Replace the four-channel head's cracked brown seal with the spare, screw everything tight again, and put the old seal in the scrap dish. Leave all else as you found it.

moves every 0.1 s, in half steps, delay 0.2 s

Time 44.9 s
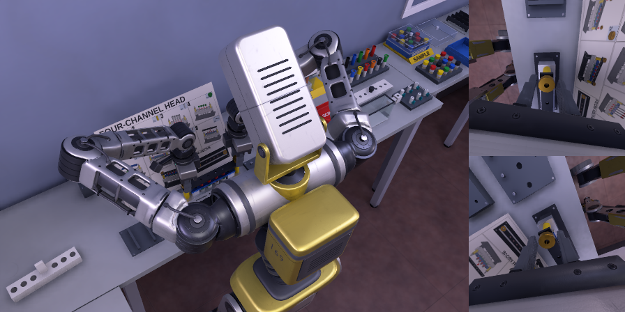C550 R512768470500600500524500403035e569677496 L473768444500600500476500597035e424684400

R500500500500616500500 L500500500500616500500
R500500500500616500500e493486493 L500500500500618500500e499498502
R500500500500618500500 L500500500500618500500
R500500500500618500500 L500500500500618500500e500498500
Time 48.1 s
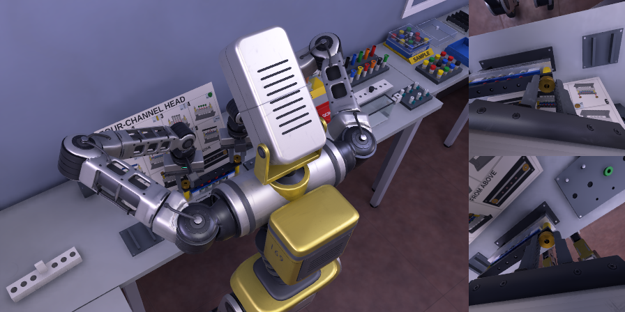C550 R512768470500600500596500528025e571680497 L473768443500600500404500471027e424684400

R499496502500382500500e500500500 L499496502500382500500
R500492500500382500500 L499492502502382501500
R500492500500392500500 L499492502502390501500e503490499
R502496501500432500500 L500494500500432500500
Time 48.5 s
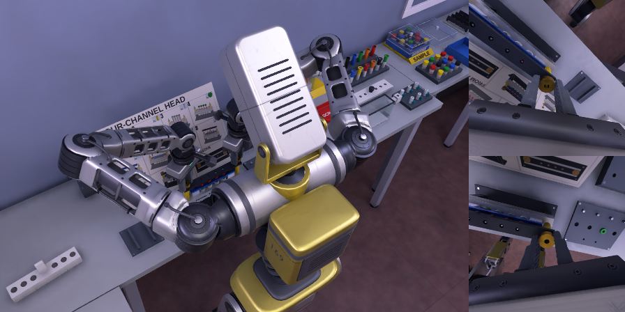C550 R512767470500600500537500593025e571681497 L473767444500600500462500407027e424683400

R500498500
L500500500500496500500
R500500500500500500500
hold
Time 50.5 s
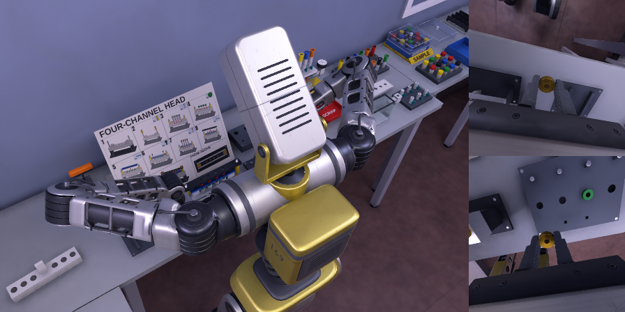C550 R540793475500600500582500557025e598702498 L467796419500600499418499443027e416706382

R498528499 L500528500e502526497
L500512500
R500502500
hold
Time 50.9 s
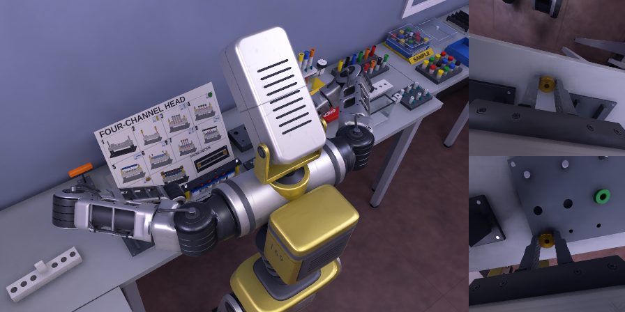C550 R540800475500600500582500557025e597707498 L467803419500600499418499443027e417711383

hold
R500500500500500500511 L500500500501500498510
hold
hold
hold
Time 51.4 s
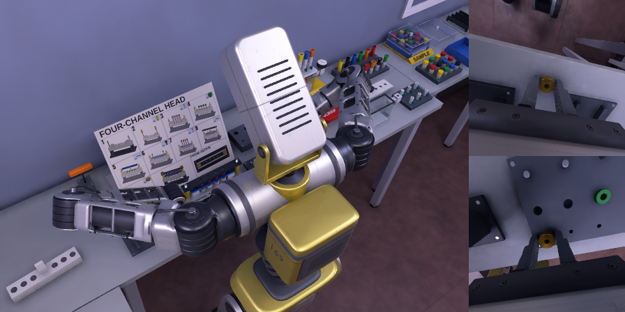C550 R540801475500600500582500557036e597707498 L467803419500600500418500443029e417712383

R500498500 L500498500
R500490500 L500490500
R500478500 L499478502
R500458500 L499456502
R500440500 L500434500
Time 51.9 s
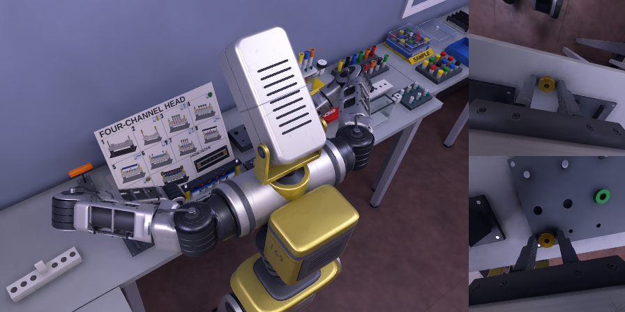C550 R540800475500600500582500557036e597707498 L467803419500600500418500443037e417711382

R500420500500502500500 L500416500
R502408501500508500500 L502406501499502502500e493446486
R501408506500530500500 L507402507499510502500
R501414510500554500496 L512406518500520500500
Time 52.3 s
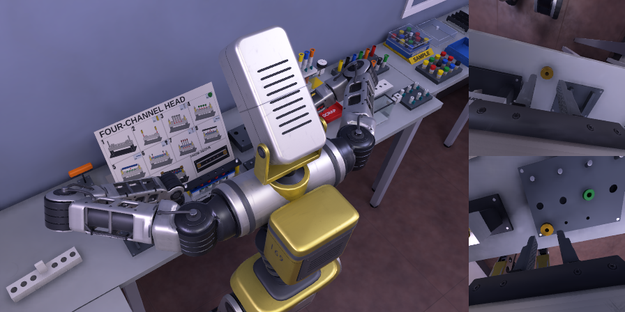C550 R540784475500600500583500556036e603698497 L467786420500600500418500443037e415701378

R502430516498578499500e518466491 L523418535500540500500
R501448520498594499500 L534432550498558499500
R502466523500600500500 L541454564498574499500
R502480523500602500496 L546474572500584500500e531478586
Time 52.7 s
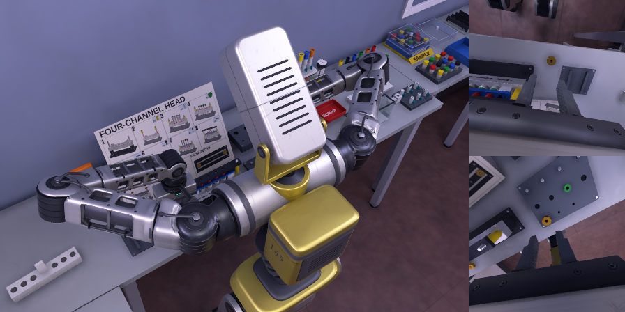C550 R540768477500600500598500521032e607692495 L470768423500600500409500458037e416693381

R501488520498600499500 L548490576500588500500e537484588
R501492520500596500500 L550498577500590500500
R500494517500576500500 L551500575500590500500
R501496510500550500500 L547502570501586498500
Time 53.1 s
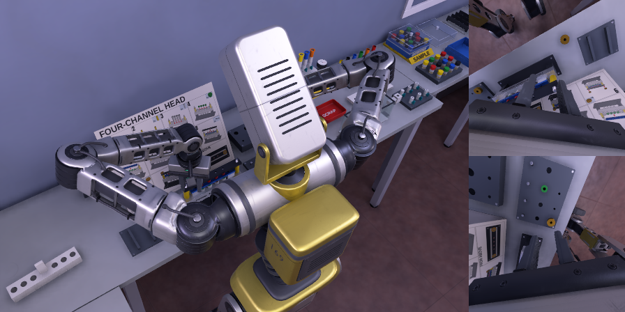C550 R541762482500600500585500448028e610691494 L480761438500600500402500518037e423687399

R501500503500524500500 L537510559501572498500
L528522545503554499500
R500500500500500500500 L518536527502532501500
L508546510500514500500e512518515
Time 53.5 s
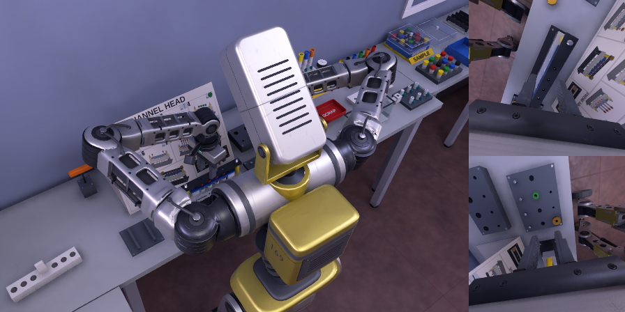C550 R541761484500600500557500418028e611691494 L490762453500600499431501572037e433690414

Re500492500 L501540503
L499528502
L500514500
hold
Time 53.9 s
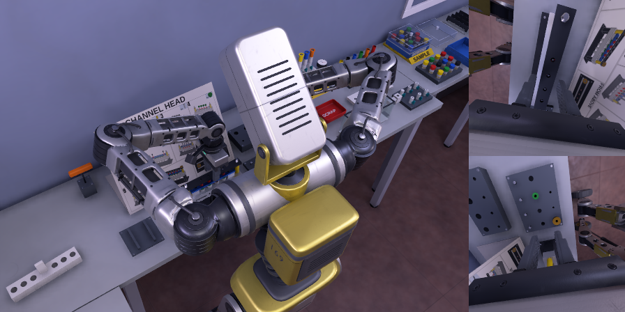C550 R541761484500600500557500418028e611691494 L493771457500600499443500582037e436694418

L500500500
hold
L500500500500500500463
hold
R499500502
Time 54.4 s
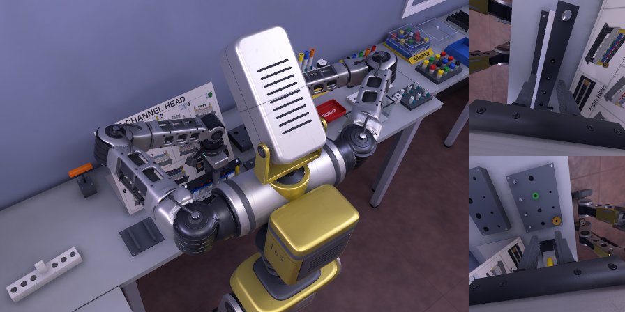C550 R541761484500600500557500418028e611690494 L493773457500600500443500582037e436695419

hold
R500500500
hold
hold
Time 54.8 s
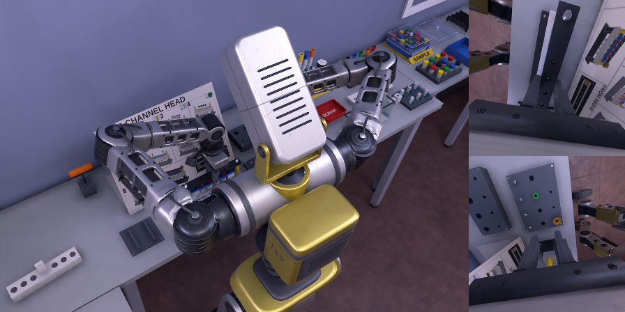C550 R541761484500600500557500418028e610690494 L493773457500600500443500582023e436695419

hold
L500498500
L498488499
R498500499 L498476499
R492500494 L497462498
R481500489 L492456494
R461498479 L472468484
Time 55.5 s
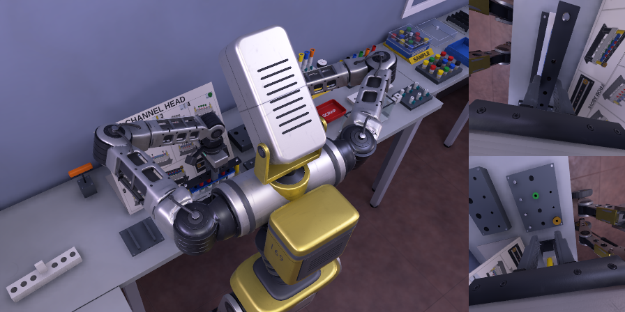C550 R541761484500600500557500418028e610690494 L493770457500600500443500582023e436694418

R444498469 L451484472
R427498458 L431496459
R417498451 L415500450
R413496451e392488507 L409502446
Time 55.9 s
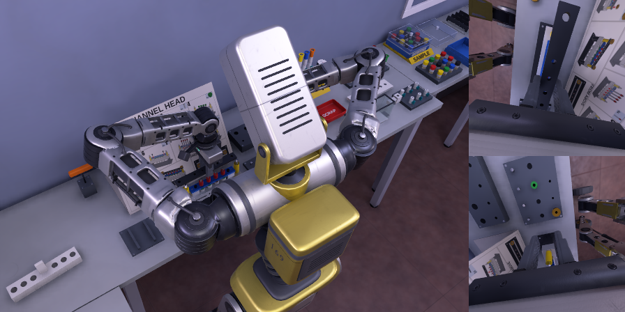C550 R533761480500600500557500418028e601689497 L487763454500600500443500582023e431690412

R414498452 L409502446e454498399
R419500455 L409502446e464496399
R429506459 L407502445
R448524470 L407502445
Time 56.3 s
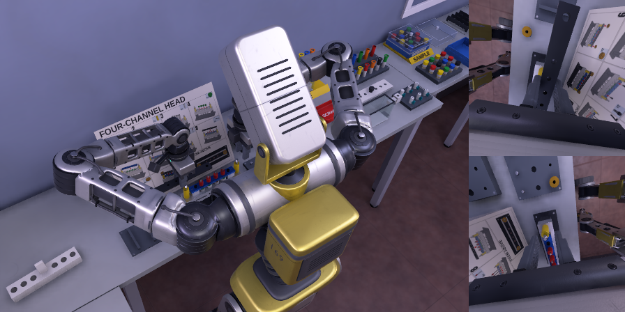C550 R511761468500600500557500418028e572688499 L464764441500600500443500582023e417690386

R469542482 L410504447
R486552493 L420520454
R496552499 L432542461
R500540500 L455568474
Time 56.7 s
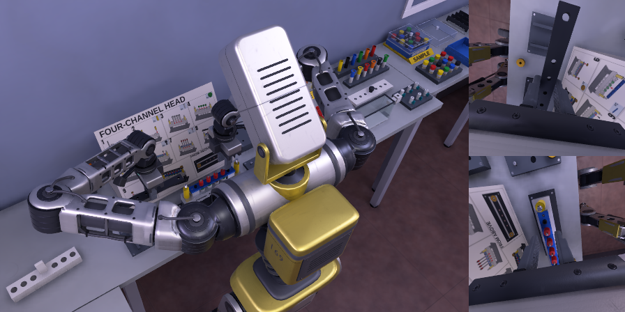C550 R501767463500600500557500418028e561693497 L444765430500600500443500582023e414693364

R500526500 L476590486e498524499
R501514503 L490600493e497524522
R502504501 L498600499
L502588501
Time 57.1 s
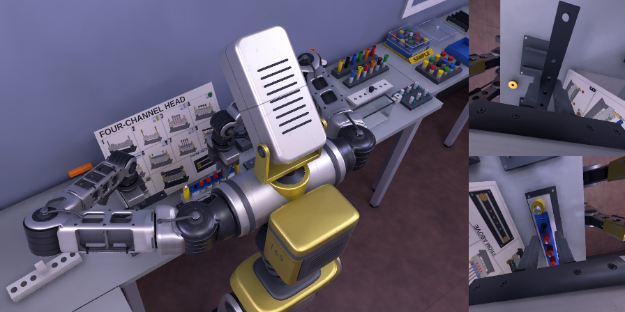C550 R501775463500600500557500418028e560696497 L436778425500600499443501582023e414697361

L500570500
L500546500
L502526501
L502512501
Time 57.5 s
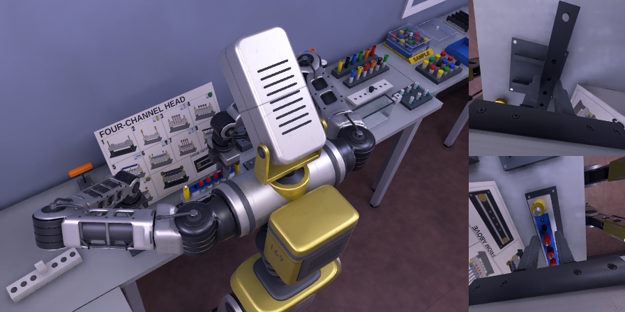C550 R501775463500600500557500418028e560697497 L435798424500600499443501582023e414704368

hold
hold
R500502500500500500472 L498502499500500500513
hold
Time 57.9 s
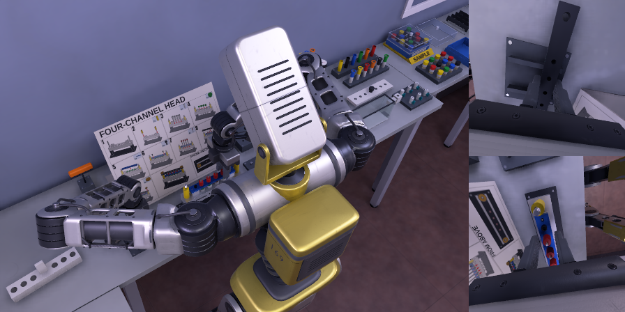C550 R501775463500600500557500418028e560697497 L435802425500600500443500582023e414706369

R500500500 L500500500
hold
R500494500 L500494500
R500482500 L500484500
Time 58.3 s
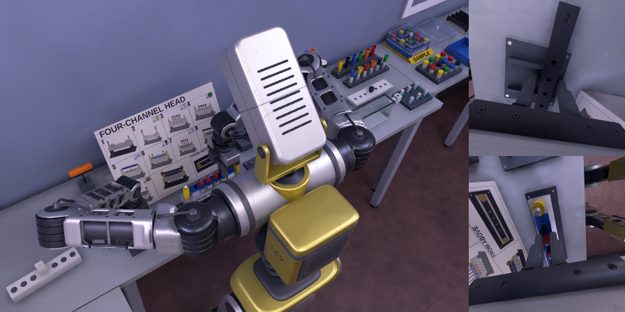C550 R501775463500600500557500418012e560697497 L435802424500600500443500582036e414706369

R498462499 L500468500
R498440499 L500448500
R498426499 L500428500
R500414500 L501414498e499464473
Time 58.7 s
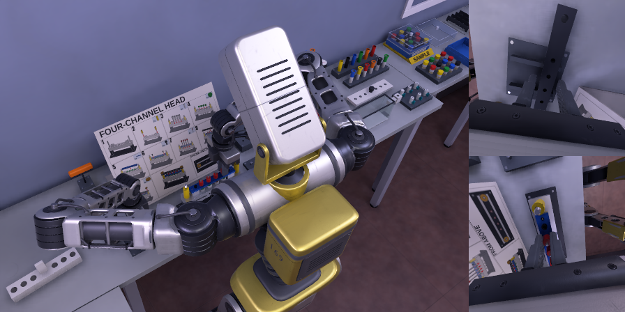C550 R501771463500600500557500418012e561693497 L435797425500600500443500582036e414703366

R506426509e509468497 L501406498e502462472
R514454522e527478503 L500404500e506466473
R526496544e543492507 L502412501e503474478
R537514566 L502422501e503478485
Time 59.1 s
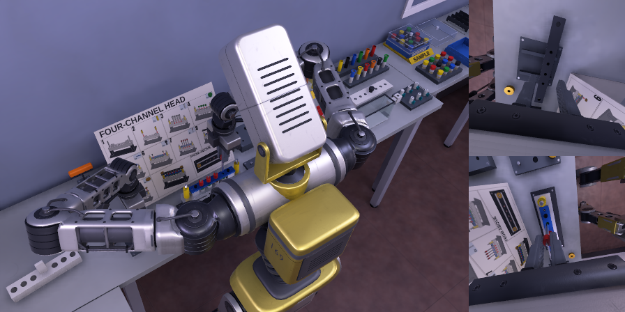C550 R501756463499600500557500418012e564687497 L435780424500600500443500582036e414697361

R547518580 L500442500e502482489
R553518589 L500464500
R554520592 L500480500
R554518592
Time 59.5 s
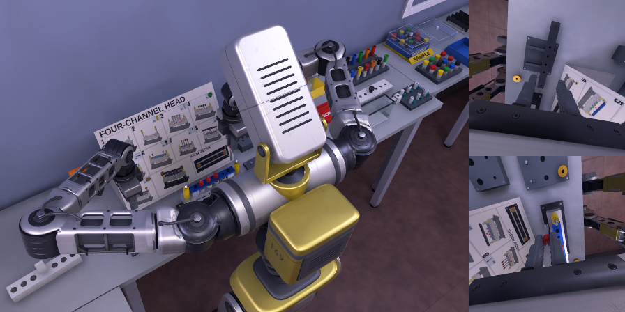C550 R511757479499600500557500418012e581688499 L435762424500600500443500582036e415692357

R554518592
R554518592
R554518592
R554518592
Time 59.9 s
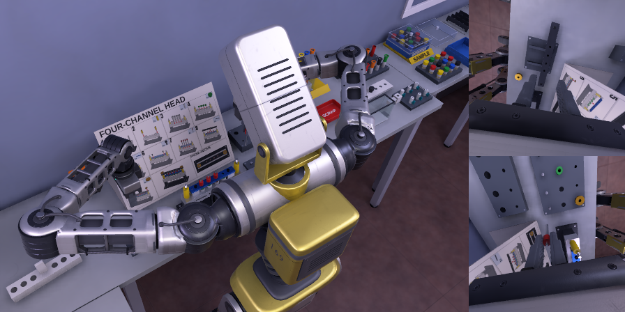C550 R523761499500600499557500418012e595691499 L435760424500600500443500582036e415692357

R553518593e532504492
R553518593
R551518590
R550522584
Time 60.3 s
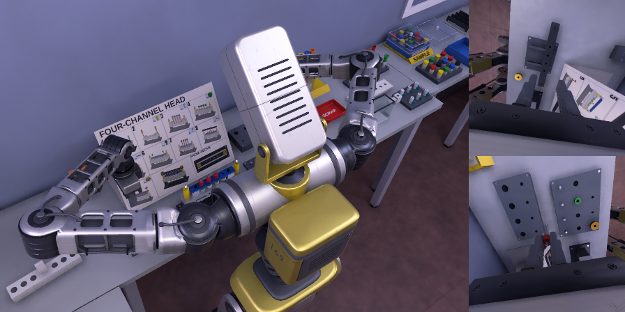C550 R534765517500600499557499418012e601693497 L435760425500600500443500582036e415692357

R539532567
R526546544
R513550523
R504538508
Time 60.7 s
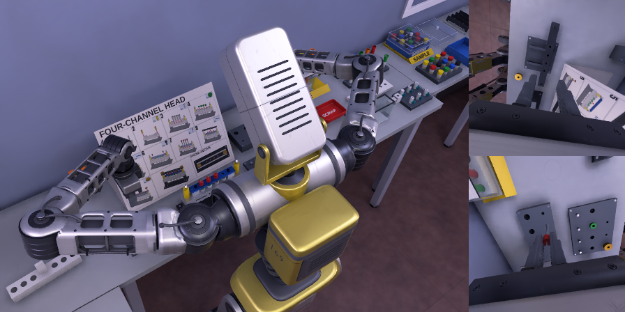C550 R545770535500600499557499418012e603697497 L435760425500600500443500582036e415692357

R499522502
R498510499
hold
hold
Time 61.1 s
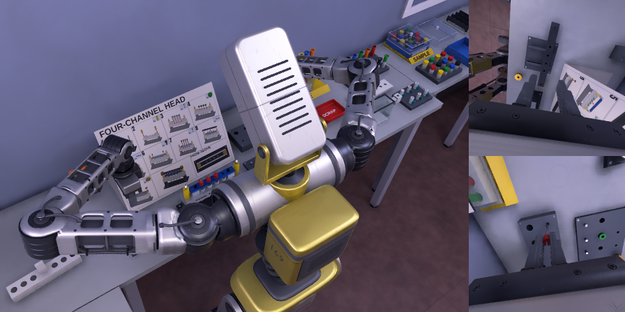C550 R547779538500600500557500418012e602700498 L435760425500600500443500582036e415692357

R500498500
hold
hold
R500498500
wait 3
R501504498
R501510498
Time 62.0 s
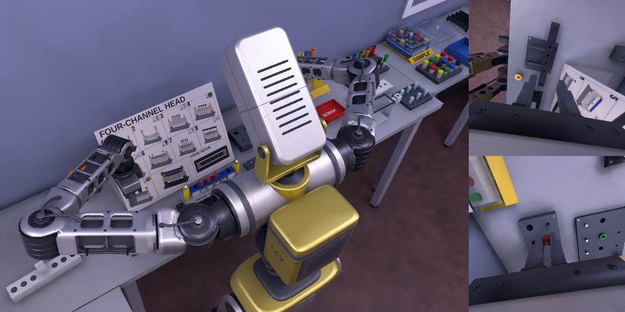C550 R547779538500600500557500418012e602700497 L435760425500600500443500582036e415692357

R503514499
R502512501
R500508500
hold
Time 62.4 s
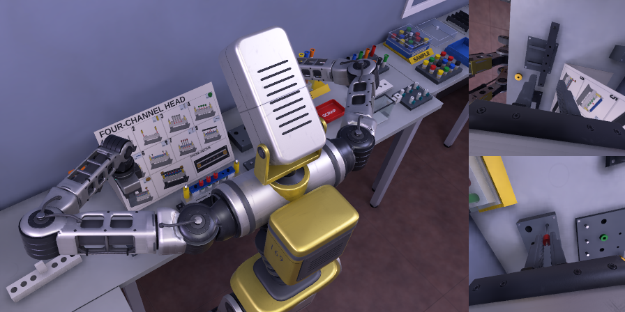C550 R547781538500600500557500418012e602701497 L435760425500600500443500582036e415692357

hold
hold
R500510500
R500522500
R500526500
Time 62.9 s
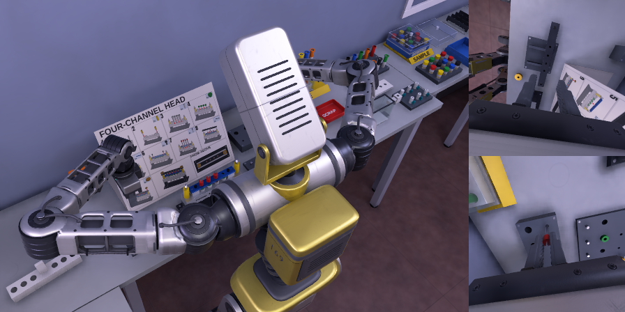C550 R547782538500600500557500418012e601702498 L435760425500600500443500582036e415692357

R500524500
R500514500
R500504500
hold
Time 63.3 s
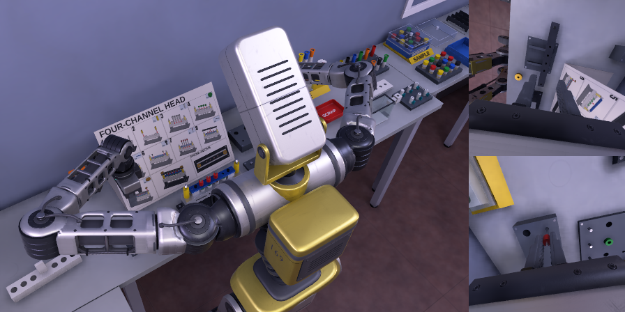C550 R547787537500600500557500418012e600704498 L435760425500600500443500582036e415692357

hold
hold
R500500500500500500515
hold
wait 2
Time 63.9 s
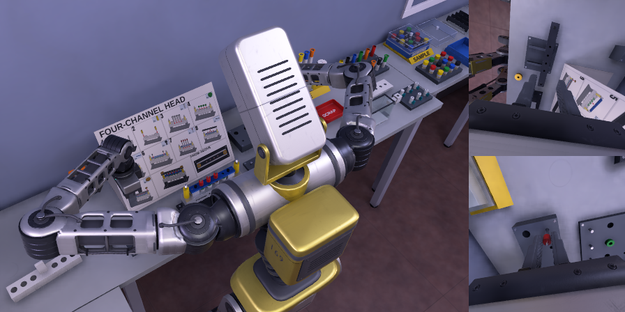C550 R547787537500600500557500418027e600704498 L435760425500600500443500582036e415692357

R500498500
R500490500
R500474500
R499452497
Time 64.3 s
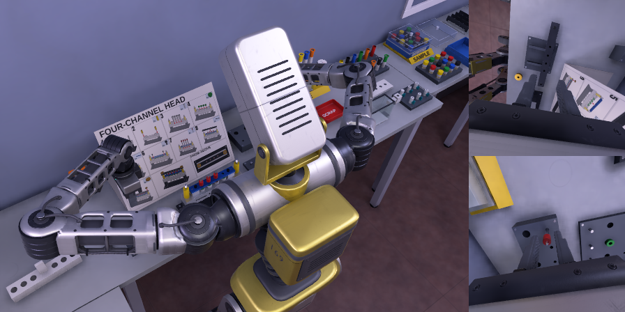C550 R547786537500600500557500418027e600704498 L435760425500600500443500582036e415692357

R496436492e513468499
R483440474e509468497
R471456454e507476497
R458472433e497486501
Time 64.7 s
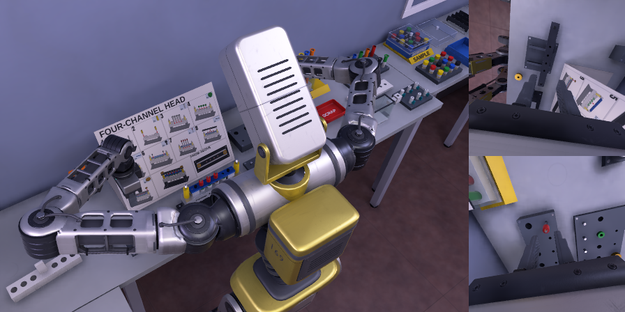C550 R546776536500600500557500418027e603699497 L435760425500600500443500582036e415692357

R448480419e489484502
R443486409
R442488408
R442486410
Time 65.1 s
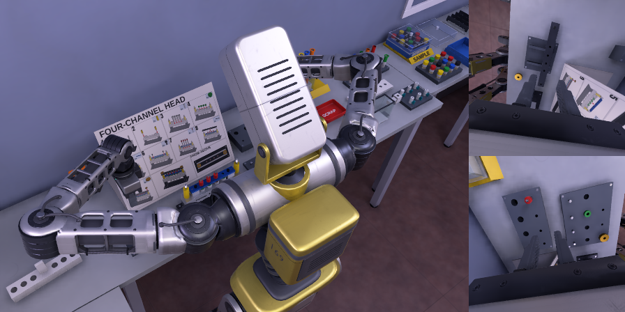C550 R536770521500600500557500418027e602695497 L435760425500600500443500582036e415692357

R443486409
R443486409
R443486409
R442486410e431486502
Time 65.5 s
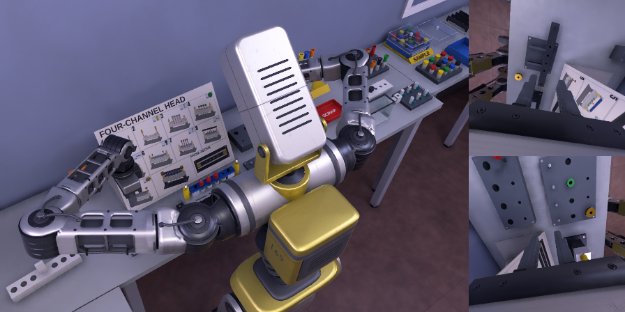C550 R523767500500600500557500418027e594693499 L435760425500600500443500582036e415692357

R442486410
R443486409
R445486410
R447488414
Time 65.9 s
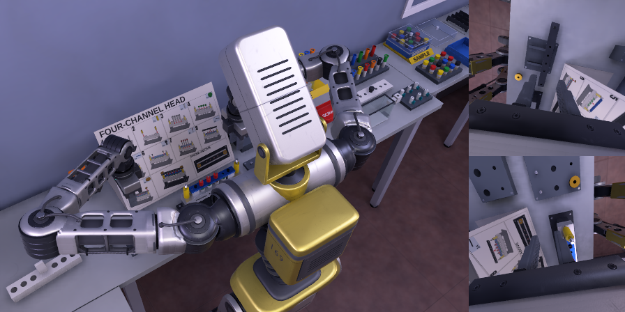C550 R508763478500600500557500418027e575690499 L435760425500600500443500582036e415692357

R450494420
R461512440
R474532460
R487548479
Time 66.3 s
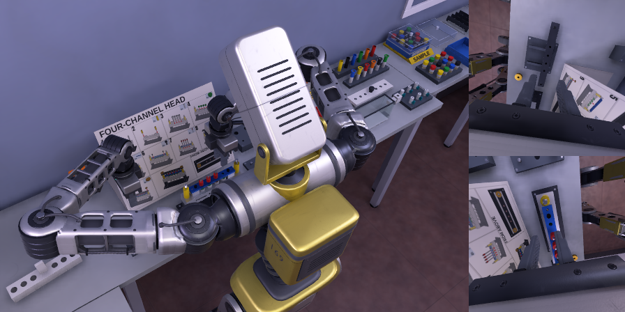C550 R498762463500600500557500418027e561690497 L435760425500600500443500582036e415692357

R496554495
R500546500
R500532500e492510497
R500516500e495500497
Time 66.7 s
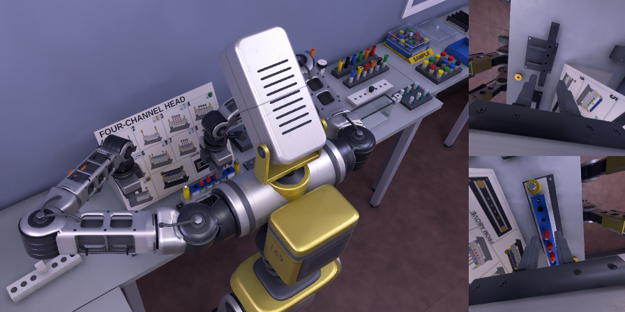C550 R495772459500600500557500418027e554695495 L435760425500600500443500582036e415692357

Re498500499 Le500502500
hold
hold
hold
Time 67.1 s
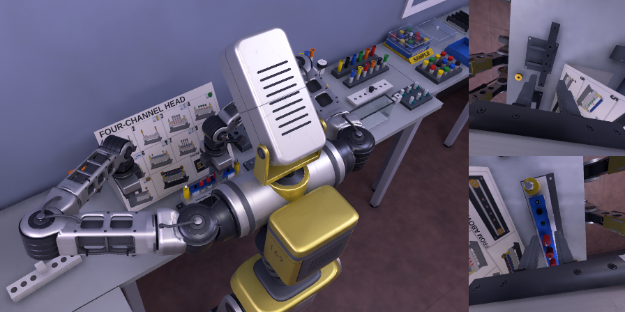C550 R495775459500600500557500418027e554697495 L435760425500600500443500582036e415693357

hold
R500498500500500500473
hold
hold
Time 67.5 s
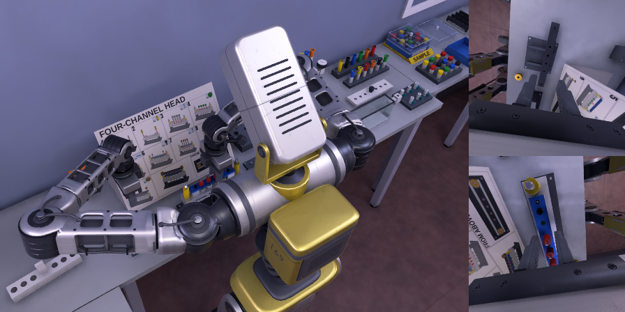C550 R495775459500600500557500418013e554697495 L435760425500600500443500582036e415692357

hold
R500494500
R500484500
R500462500
R500440500
R500430500
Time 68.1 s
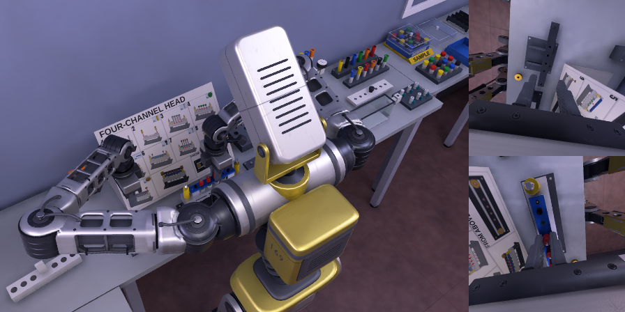C550 R496775459500600500557500418012e554697495 L435760425500600500443500582036e415692357

R500420500
R503428507
R509450518
R523488537
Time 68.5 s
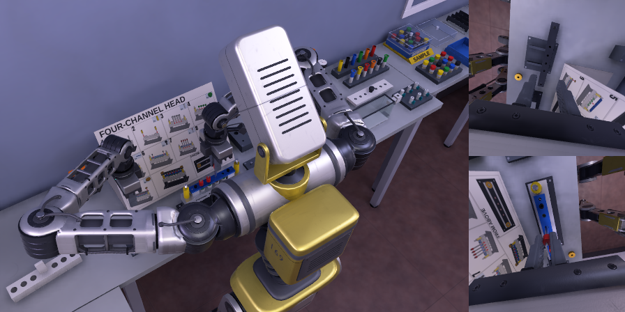C550 R495761459500600500557500418012e556689495 L435760425500600500443500582036e415692357

R535510560
R542518577
R546518586
R551520590
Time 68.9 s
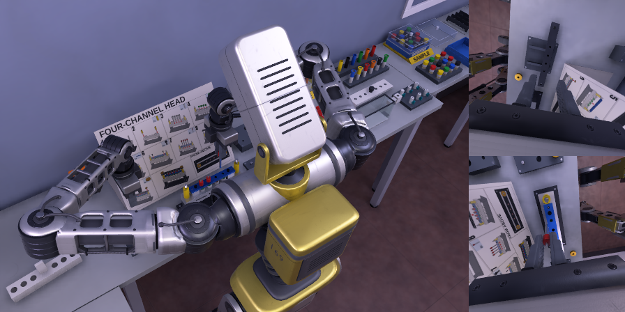C550 R500755467500600500557500418012e565687497 L435760425500600500443500582036e415692357

R552520591e570508506
R549518591
R548518590
R551520590
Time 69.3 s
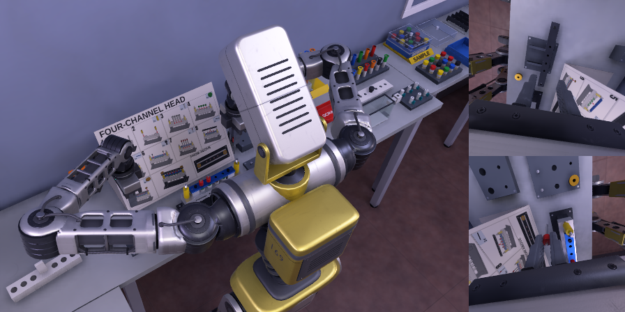C550 R511760486500600499557500418012e581690500 L435760425500600500443500582036e415692357

R551518590
R549518591
R549518591
R547520587
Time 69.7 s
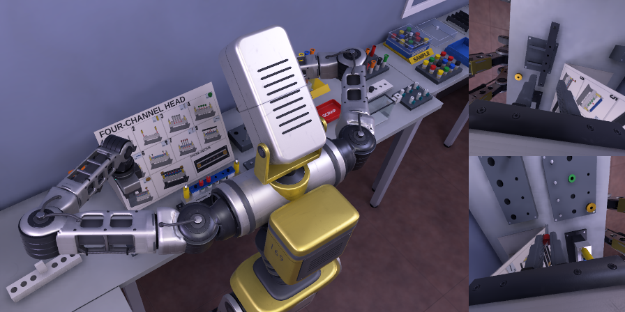C550 R523764506500600499557500418012e593693499 L435760425500600500443500582036e415692357

R545522581e514504497
R536532565e506508499
R523544542
R513550521
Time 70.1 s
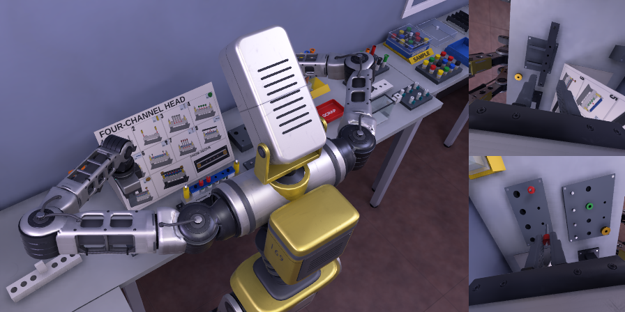C550 R535769527500600499557500418012e598696498 L435760425500600500443500582036e415692357

R504538508
R499522502
R498508499
hold
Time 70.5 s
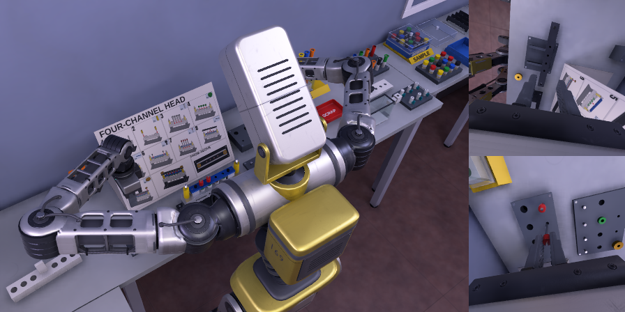C550 R538778531500600500557500418012e597700499 L435760425500600500443500582036e415692357

hold
hold
R500504500
R501510498
R501512498
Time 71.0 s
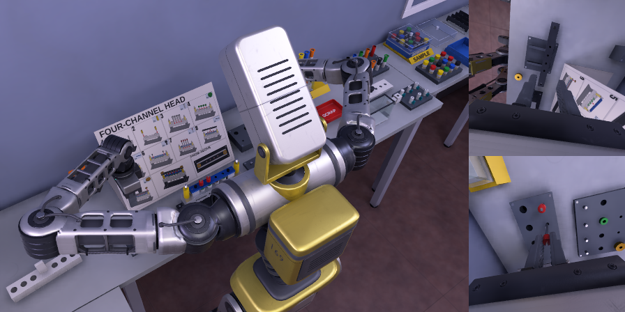C550 R537779531500600500557500418012e597700499 L435760425500600500443500582036e415692357

R501512498
hold
hold
hold
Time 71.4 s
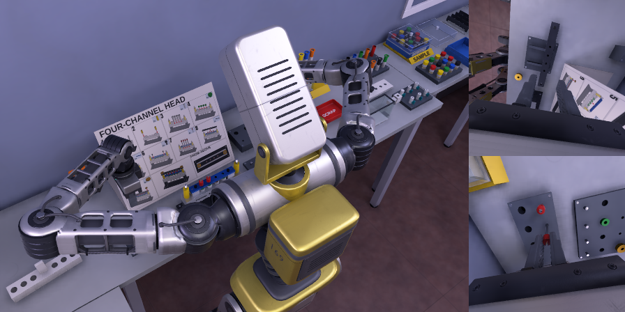C550 R538781531500600500557500418012e597701499 L435760425500600500443500582036e415692357

R500510500
R500522500
R500528500
R500526500
